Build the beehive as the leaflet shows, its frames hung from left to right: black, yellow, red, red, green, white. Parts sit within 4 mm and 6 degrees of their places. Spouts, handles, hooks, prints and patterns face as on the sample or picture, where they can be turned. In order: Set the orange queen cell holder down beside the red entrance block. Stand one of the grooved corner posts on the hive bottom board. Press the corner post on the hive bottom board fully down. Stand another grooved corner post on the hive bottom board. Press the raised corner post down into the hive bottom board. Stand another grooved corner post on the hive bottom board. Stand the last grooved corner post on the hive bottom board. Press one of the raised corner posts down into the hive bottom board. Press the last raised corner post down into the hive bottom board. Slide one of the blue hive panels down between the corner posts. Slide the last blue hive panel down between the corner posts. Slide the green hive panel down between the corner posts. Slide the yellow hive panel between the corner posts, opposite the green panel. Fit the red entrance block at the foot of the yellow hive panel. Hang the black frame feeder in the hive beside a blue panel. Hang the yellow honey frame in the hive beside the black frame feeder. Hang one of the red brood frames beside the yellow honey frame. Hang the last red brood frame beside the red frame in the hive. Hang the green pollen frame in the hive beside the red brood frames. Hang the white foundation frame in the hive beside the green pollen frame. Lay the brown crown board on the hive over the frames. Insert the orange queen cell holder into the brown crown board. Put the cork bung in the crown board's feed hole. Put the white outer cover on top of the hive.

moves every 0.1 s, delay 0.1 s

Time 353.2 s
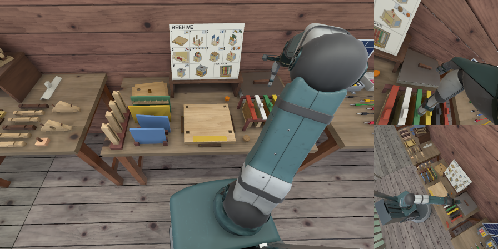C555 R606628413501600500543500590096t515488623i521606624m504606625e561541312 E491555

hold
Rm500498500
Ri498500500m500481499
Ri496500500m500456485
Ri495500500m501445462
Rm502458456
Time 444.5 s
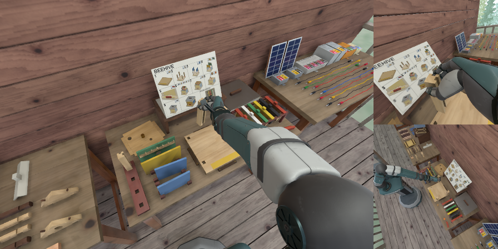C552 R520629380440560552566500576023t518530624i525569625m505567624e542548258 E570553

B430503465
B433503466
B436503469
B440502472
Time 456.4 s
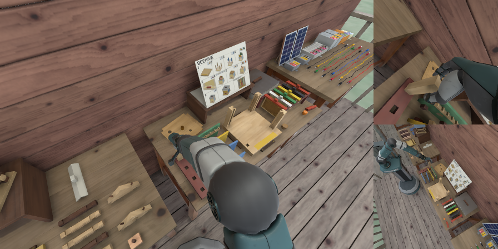C552 R493679354517598512442500582050t515514624i522579626m504579625e524564268 E570553

R501500499
Rt501507500i500493500m500492500
Rt501516501i501492501m499492502
Rt502524498i501483497m500484495
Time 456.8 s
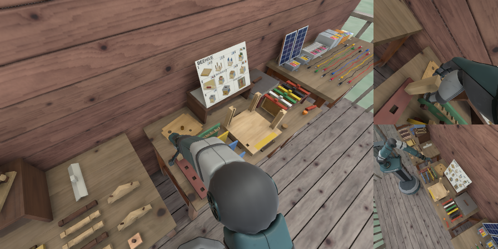C552 R493679354517598512442500582043t516517624i522576626m504575625e524564269 E570553

Rt503529493i500483496m501484494
Rt504530489i499484495m501484493
Rt503530489i499484495m501485493
hold
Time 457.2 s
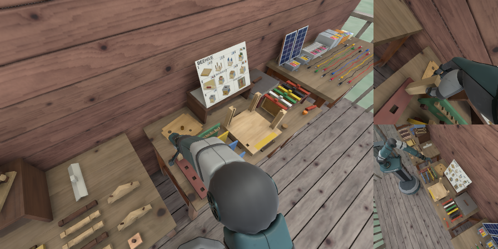C552 R493679354517598512442501582024t518529625i523568625m504567624e524564269 E570553

Rm501485493
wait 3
R499500500
hold
R499500500
hold
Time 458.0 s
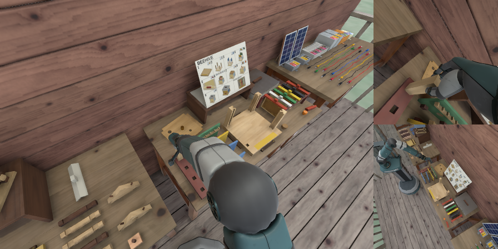C552 R493679354517598511442501582024t518529625i524568625m505567623e524564269 E570553

hold
R500492500
R500483499
R500475498
R501471495
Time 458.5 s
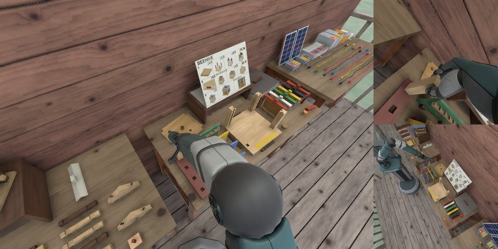C552 R493675354517598512442501582024t519528625i524568625m505567623e525562267 E570553

R503464492
R504458488
R505454486
R505453486
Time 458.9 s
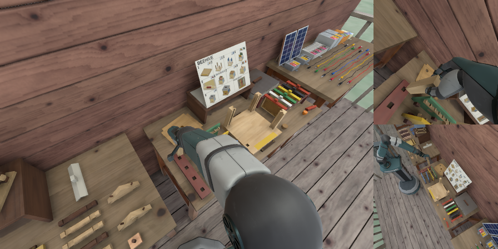C552 R494659350517598512442500582024t519528625i524568625m505566623e527553260 E570553

R504455487
R504458488
R503468491
R502478494
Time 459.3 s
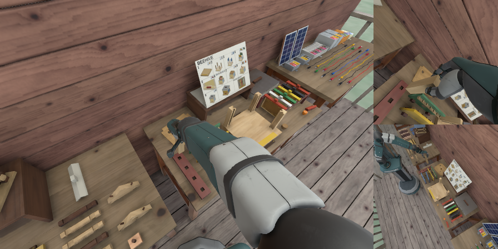C552 R496641345517598512442500582024t519528625i524568625m505566623e531543248 E570553

R501490498
R501496499
hold
R500500500
hold
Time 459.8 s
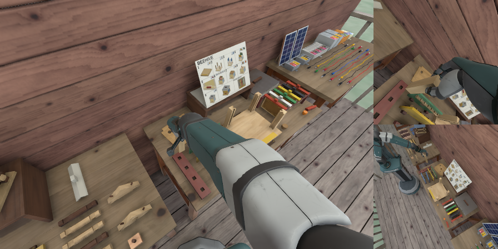C552 R496637344517598512442500582024t519528625i524568625m505566623e533541244 E570553

hold
B502500500
B508500501
B517500502
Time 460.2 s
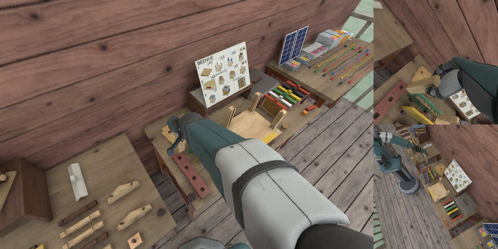C552 R496637344517598512442500582024t519528625i524568625m505566623e533541245 E570553

B527500501
B536500500
B544500501
B551500503
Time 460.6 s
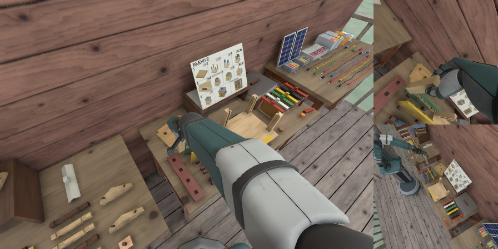C552 R496637344517598512442500582024t519528625i524568625m505566623e531541244 E570553

B558500504
B563500505
B567500506
B571500508
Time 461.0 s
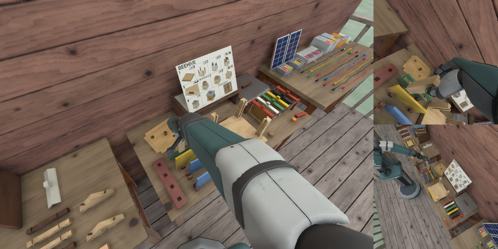C552 R496637344517598512442500582024t519528625i524568625m505566623e529541243 E570553

B573500508
B573500508
B571500508
B569500509
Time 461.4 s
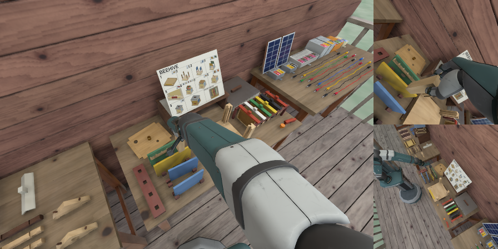C552 R496637344517598512442500582024t519528625i524568625m505566623e529541243 E570553

B567500508
B562500507
B556500507
B550500506
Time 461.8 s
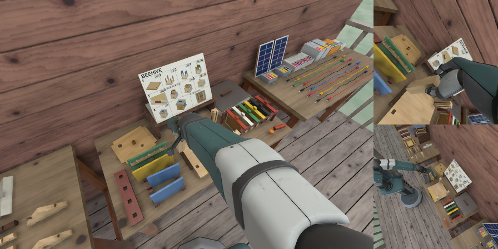C552 R496637344517598512442500582024t519528625i524568625m505566623e529541243 E570553

B543500505
B534500504
B525500503
B516500502
